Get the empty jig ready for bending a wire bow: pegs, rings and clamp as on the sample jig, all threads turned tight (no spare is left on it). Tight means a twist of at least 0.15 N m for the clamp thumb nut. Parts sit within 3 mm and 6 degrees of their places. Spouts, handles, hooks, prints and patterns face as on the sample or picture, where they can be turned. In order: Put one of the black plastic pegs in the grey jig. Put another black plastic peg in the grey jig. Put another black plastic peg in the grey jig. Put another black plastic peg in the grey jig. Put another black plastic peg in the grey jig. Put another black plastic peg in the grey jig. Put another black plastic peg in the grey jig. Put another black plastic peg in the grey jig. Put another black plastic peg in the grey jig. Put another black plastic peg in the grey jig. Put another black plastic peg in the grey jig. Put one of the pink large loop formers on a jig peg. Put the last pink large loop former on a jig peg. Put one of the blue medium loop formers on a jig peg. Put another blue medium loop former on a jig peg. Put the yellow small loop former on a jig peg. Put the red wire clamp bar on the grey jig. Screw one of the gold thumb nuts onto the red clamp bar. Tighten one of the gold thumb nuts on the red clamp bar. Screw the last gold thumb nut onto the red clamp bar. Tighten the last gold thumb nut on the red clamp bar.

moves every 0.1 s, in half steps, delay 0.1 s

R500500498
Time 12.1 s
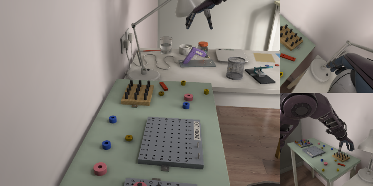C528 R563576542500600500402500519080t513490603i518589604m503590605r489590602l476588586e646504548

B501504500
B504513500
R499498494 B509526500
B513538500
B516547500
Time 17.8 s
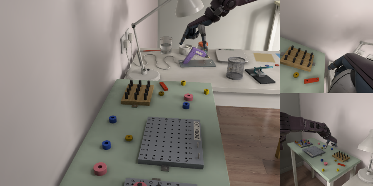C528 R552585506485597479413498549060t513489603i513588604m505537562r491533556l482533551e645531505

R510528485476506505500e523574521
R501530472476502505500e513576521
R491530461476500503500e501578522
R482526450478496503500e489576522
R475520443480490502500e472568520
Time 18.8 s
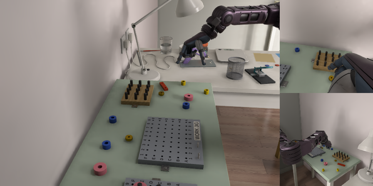C528 R544593481488586450407509537060t513489603i513588604m505537562r491533556l482533551e635561515

R473486431506478499500e438508506
R478482436510480499500
R483480444514482498500
R486478451518484498500
R489476461522486497500
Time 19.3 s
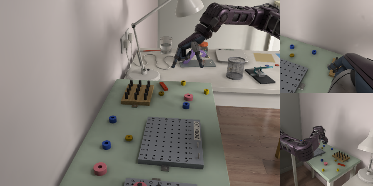C528 R539589467497590457403508522060t513489603i513588604m505537562r491533556l482533551e619563516

R492476469524488499500
R495476476524490499500
R498478486524494499500
R501478494526496499500
R502478498524498499500
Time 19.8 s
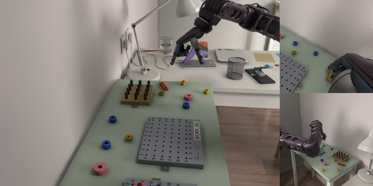C528 R538584463501597477401505516060t513489603i513588604m505537562r491533556l482533551e607562514

R502478502522500501500e532346484
R503480506520502502500e547322476
R508476515522506501500e551334474
R512470531522512501500e549368474
R514472535520514502500e542410479
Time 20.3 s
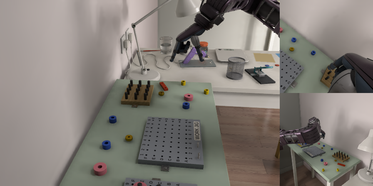C528 R538580463501600493401502515060t513489603i513588604m505537562r491533556l482533551e609538511

R511482521514508502500e523456487
R503492506508502501500e505484495
R498496502
R500498500
R502500498502500500500
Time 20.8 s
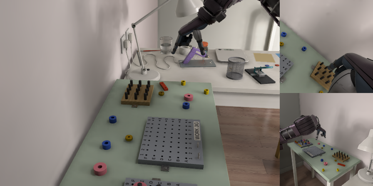C528 R539577466500600499402500519060t513489603i513588604m505537562r491533556l482533551e612532509

hold
R500498498
hold
R492508501500498500500t500511501i500488501
R482526504500490500500t500512501e489526507
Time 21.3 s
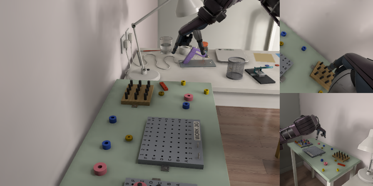C528 R539578467500600500402500519057t513491604i513585605m505537562r491533556l482533551e612532509

R467550510500482500500t500514501i500487501e480550515
R452572518500474500500t500512500i500490500e473556513
R442586521500468500500t500512500i500490500e469562512
R440588521500466500500t500504500i500497500r500500499l500500499
R446580519500470500500t500503500i500498500
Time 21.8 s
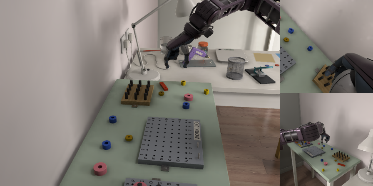C528 R527595471501600500400501497029t513510605i513567606m505537562r491533556l482533550e605545511

R457560513500478502500t500499500i500498500
R475538507500486502500t500504500i500493499m500500499
R490516503t500503500i500498500m500500501
Rt500505499i500496499m500499500
Rt500501500i500502500m500500501
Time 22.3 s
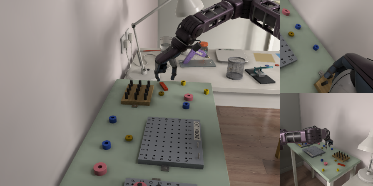C528 R521604473500600500401500485024t513513605i513564605m505536562r491533555l482533550e601548511

hold
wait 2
R501498496
R501498494
hold
hold
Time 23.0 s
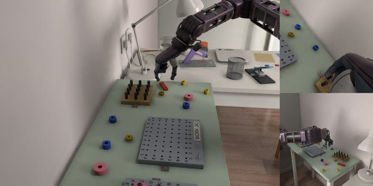C528 R521604473500600500401500485025t513513605i513565605m505537563r491533555l482533550e601548511

hold
R485508506500498500500t500505500i500495500
R468516516500496500500
R447530527500494500500t500505500i500495500
R434542534500492500500t500505500i500495500
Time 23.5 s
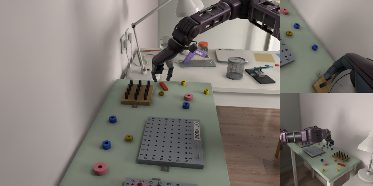C528 R515607476500600500401500483018t513518605i513561605m505537563r491533555l482533550e596549510

R430554535500490500500t500505500i500495500e443516479
R439560530502492502500t500502499i500498499
R462558519502494502500t500507498i500493498m500500498r500501499l501500499
R483552508t500502500i500498500m500500499r500501500l501500500
R496542502t500506499i500494499m500500498r500501499l500500499
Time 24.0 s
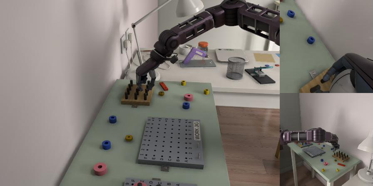C528 R503621482501600500403501477008t513524604i513554604m505537561r491534555l482533549e585554506

R502534500t500508498i501492498m500500497r500500498l500500498
R502520498t500498501i500502501m500500501r500500501l500500501
hold
Rt500493502i499507502m500500502
Rt500497500m500500501
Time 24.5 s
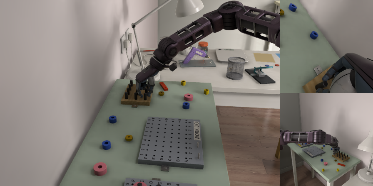C528 R503626482500600500403500477010t513523605i513555605m505536562r492534555l482533550e584556505

Ri500501500
Rt500507500i500494500
R502500498t500506500i500494500
Ri500494500
Rt500505500i501494500
R502500498t500504500i501494500
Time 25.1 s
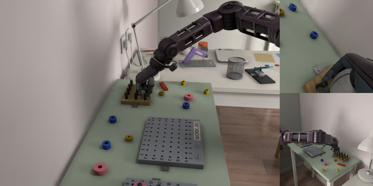C528 R503626482500600500403500477003t513528605i513551606m505536562r491534556l482533550e584557505

Rt500501500i501497500
Rt500504498i501494497r500500499l500500499
Rt501509497i502490496m500500498r500500497l500500498
R502492498t501513495i502488495m500500497l501500498
R502476498l501500498
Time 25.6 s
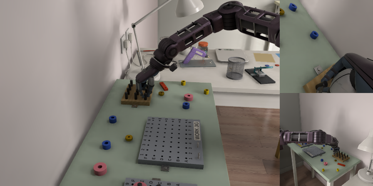C528 R503626482500600500403500477001t513529604i514548605m505536561r492534554l482533549e584557505

R501456492m500500497r500500498l501500498
R502438480t502511496m500500497r500500498e506468499
R503438455500498500500i501488496r500500498l500500498
R507456425
R508480400m500500497r500500498l500500498
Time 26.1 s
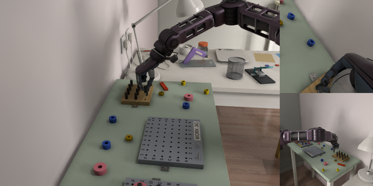C528 R503615477500600500403500476000t512530604i514548606m505537557r492534551l482533546e585550505

R508494388
R508498386e458482467
R510498386t503512496m500501498r500501498l500501498e453484461
R510498384e451488458
R510500384e446492450
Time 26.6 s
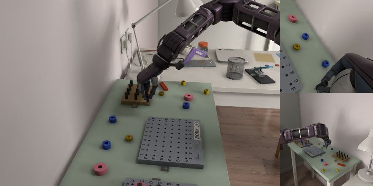C528 R505613450500600500403500476000t513529604i513548606m505537554r492534549l482534544e574546496

R510500386
R510500386
R510500386r500501499l500501500
R510500386
R509510394e451504425
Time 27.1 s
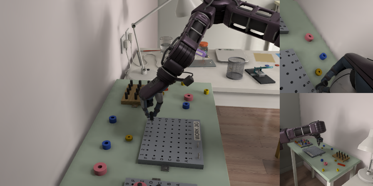C528 R507613421501600500403501476001t513529604i513548606m505538553r492535547l482535543e560546481

R507528412
R507542439
R502544469
R501534490
R502518498
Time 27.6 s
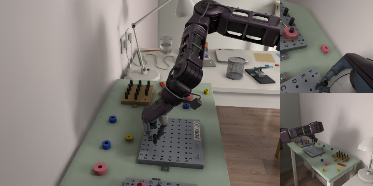C528 R508621405501600500403501476001t513529604i513548606m505538553r492535547l482535543e553552470

hold
hold
hold
hold
R498500498
R498502496
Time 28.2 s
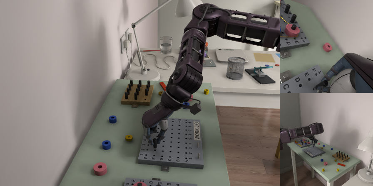C528 R508623405500600500403500476001t513529604i513548606m505538553r492535547l482535543e553552470

R500506496
R500510498
R502510500
R502510498
R502510498
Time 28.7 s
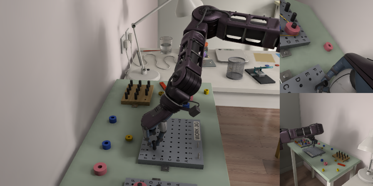C528 R508625405500600500403500476001t513529604i513548606m505538553r492535547l482535543e553554470

R502508498t501506499i501494498
R502504498t500501500i500500501
Rt500498500i500502500
Rt500496499i499504499
R500502498t500494500i499507499m500500502r500500501l500500501
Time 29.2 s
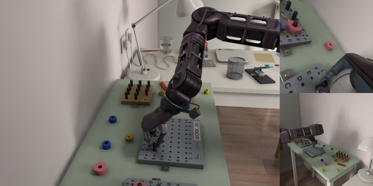C528 R508626405500600500403500476004t513527604i513550606m505538553r492535547l482535543e552555470

Rt500494500i499507499m500499504r500498503l500500503
Rt500498501i500504500m500499503r500499505l500498504
Rm500499505r500499503l500499502
Rm500500504r500500502l501498503
Ri500499500m500500504r500500502l501499503
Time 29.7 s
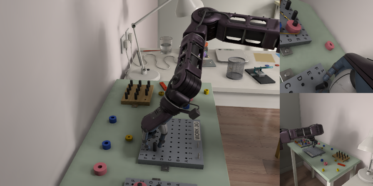C528 R508626405500600500403500476011t513523605i513556605m505536559r492534551l482534547e552555470

hold
Rm500500502r500500502
Rr500500502l500500501
R502496498
R502480498
R500462502t500499500i500501500r500500501e507468505
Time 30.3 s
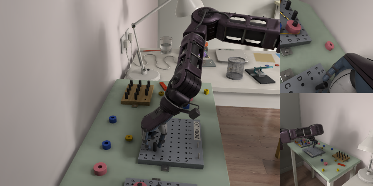C528 R508625405501600500403501476010t513523605i513555605m506536562r492534555l482533550e552554470

R498452516e512462513
R494454537e522462530
R488468570
R484486597
R481496611
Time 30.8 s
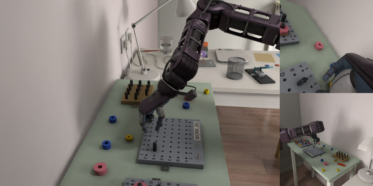C528 R505616418500600500403500476011t513522605i513556605m506536562r492534555l482533550e559548479

R480498615e548498565
R480500615e547496557
R478498616e547498551
R480500613e544502545
R480498615
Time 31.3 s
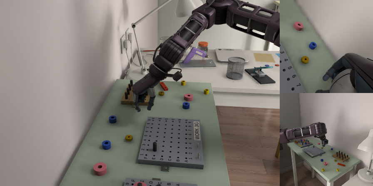C528 R500616447501600500403500476011t513522605i513556605m506536562r492534555l482533550e571548494

R480498615
R480498615
R480500615
R481504607
R484520583
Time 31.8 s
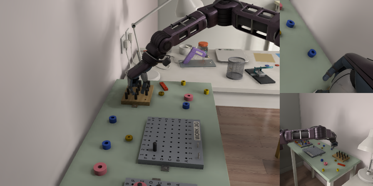C528 R495617477501600499403500476011t513522605i513556605m506536562r492534555l482533550e578553501

R490534554
R497542525e496522499
R501540506
R502526498
hold
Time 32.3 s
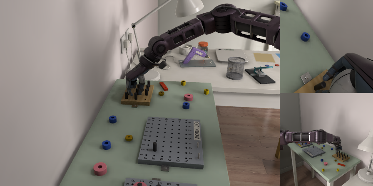C528 R493626484501600500403501476011t513522605i513556605m506536562r492534555l482533550e577559501

hold
hold
R501500496t499507500i500495500
R500502496
Ri500495500
Rt500506500i500494500
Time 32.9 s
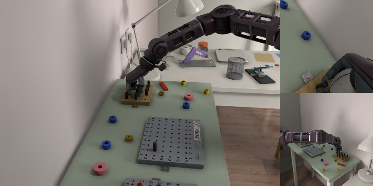C528 R493626484501600500403501476003t512528605i513552606m506536562r492534555l482533550e577559501

Rt500506500i500495500
Rt500502499
Rt501506498i501494498
R502496500t502511496i502490496m500500498r500500498l500500498
R502482500t502514495i502488495m500500497l501500498
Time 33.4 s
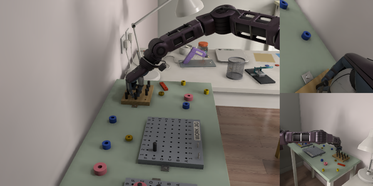C528 R493626484501600500403501476001t512530605i513549606m506536562r492534555l482533550e577559501

R503464496r500500497
R506444483t501514495i502488495m500500497l501500498
R512432464m500500497r500500498
R522446433r500500498l500500498e506452497
R533472405e501460494
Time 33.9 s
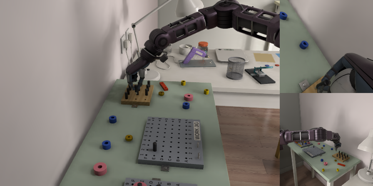C528 R495614478500600500403500476000t512531605i513549605m506537557r492534552l483533547e579551501

R539490386i502487496m500500497r500500498l500500498e495478493
R540498384e489490489
R538500385t502513496r500500498l500501498
R538498383
R538498383t503513495m500501499r499501498
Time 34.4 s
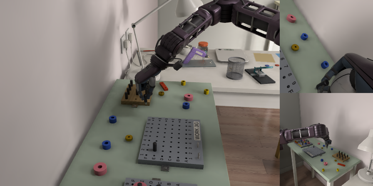C528 R504613449500600501403500476000t512531605i513549606m506537554r492534549l482533544e575547497

R538500383
R538500384
R538498385e449494444
R538500385e448492436
R538502386e447496428
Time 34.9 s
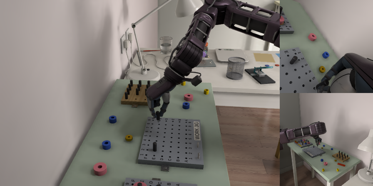C528 R514613421500600500403500476000t512531604i513549606m506538553r491534548l482534544e563546485

R536518399e451510431
R528534416
R518546447
R507544477
R503528496
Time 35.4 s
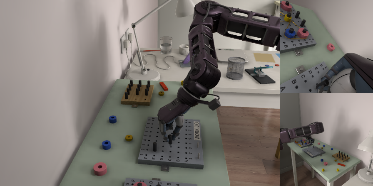C528 R520621403500600500403501476000t512531604i513549606m506538553r491534548l482534544e554552472

hold
hold
hold
R502500498500500502500
R504502500497500510500
R506502499496500519500
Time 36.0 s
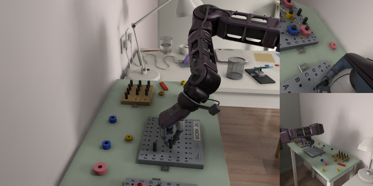C528 R520622404499600500403499476000t512531604i513549606m506538553r491534548l482534544e554554472

R506504499496500515500
R502508498
R500512498
R500512498
R502510498
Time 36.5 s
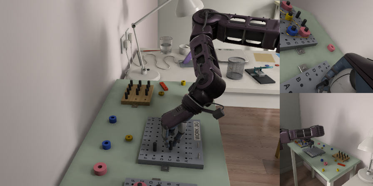C528 R520625404492600497403491476000t512531604i513549606m506538553r491534548l482534544e554558474

R502510498t502510497i502490496r500501499l500501500
Rt501503499i501497499l500501500
Rt500499500i500501500r500499500l500499500
R502500498t500497500i499503500r500499500l500499500
Rt500495500i499505500
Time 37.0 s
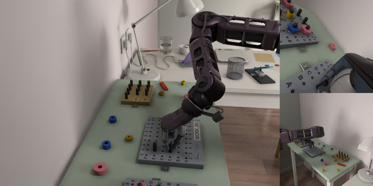C528 R520626404492600497403491476002t512529605i513550606m506538553r491534548l482534543e554559473

Rt500494500i499506500m500500502r500500502l500500502
Ri500504500m500498504r500501504
Rt501498500i500501500m500499506r500500504l500501504
Rm500500503l501499504
Rm500500502r500500502
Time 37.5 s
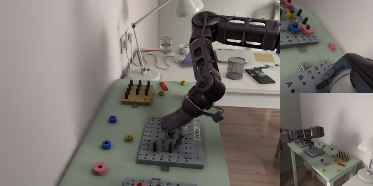C528 R520626404492600497403491476010t512523605i513556606m506536558r492534551l482534546e554559473

Rm499500502r500500502l501499502
hold
Rr500500502l500500501
Rm500500502l500500501
R500490498
R500472498m500500502r500500501e502474500
R499458506t500499500i500501500e507460505
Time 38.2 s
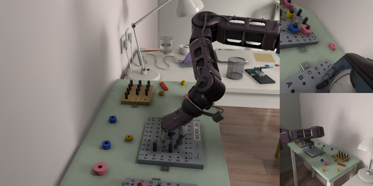C528 R520626404492600497403491476010t513523605i513555606m505536561r492534555l482533550e554559473

R492452519
R481460545
R467476573502500498500
R457490596501500496500
R454496604
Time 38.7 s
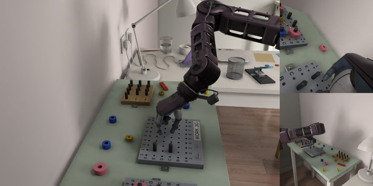C528 R515617415492600498403492476011t513522605i513556606m505536562r492534555l482533550e561550484

R455498606501500496500e547486551
R454500604e539486538
R452498603502500498500
R452498605502500498500
R454498604
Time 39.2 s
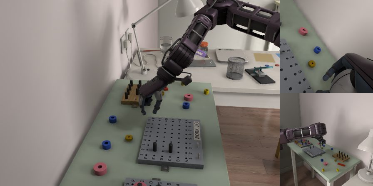C528 R503616442496600499403495476011t513522605i513556606m505536562r492534555l482533550e571548494

R454498604502500498500e519514520
R454498604502500498500e512524517
R454500604501500496500
R454500604
R454500604502500498500
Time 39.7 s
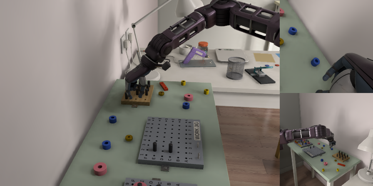C528 R493616466498600499403498476011t513522605i513556606m505536562r492534555l482533550e574551497

R462512587
R473528560504500498500
R486540532
R494542513
R500532502
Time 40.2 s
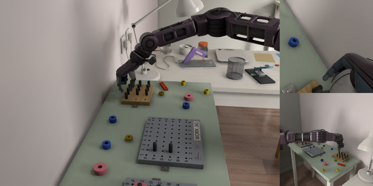C528 R484622485501600500403501476011t513522605i513556606m505536562r492534555l482533550e570562495

R502516498500500502500
hold
hold
hold
Rt500506500i500493500
R501500496
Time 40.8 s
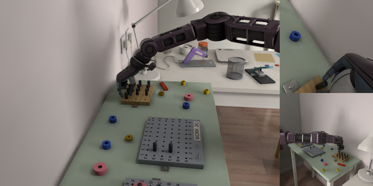C528 R484626485500600500403500476011t513523605i513556606m505536562r492534555l482533550e570564495

Ri501493500
Rt500505500i501492500
Rt500505500i501493500
Rt500503499i500495498
Rt500507497i501492496m500500499r500500499l500500499
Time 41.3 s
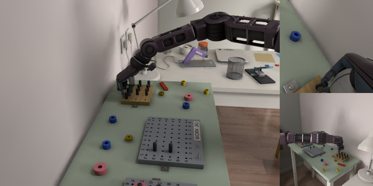C528 R484626485500600500403500476001t513528605i513548607m505536562r492534555l482533550e570564495

R500498500t501512495i502489495m500500497r500500497l501500498
R502484500t502514495i502489494
R503466496t502514496i502487495m500500497l501500498
R508444487m500500497r500500498l501500498e507462507
R517434472r500500498e515448510
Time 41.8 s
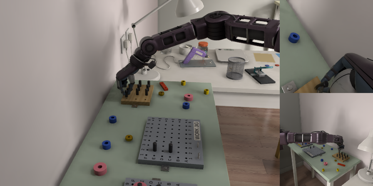C528 R484622485500600500403500476000t512529604i513548606m505536559r492534553l483533548e571560496

R534448446m500500497r500500498l500500498
R549470421
R559488406m500500497r500500498l500500498
R562494400
R562500400
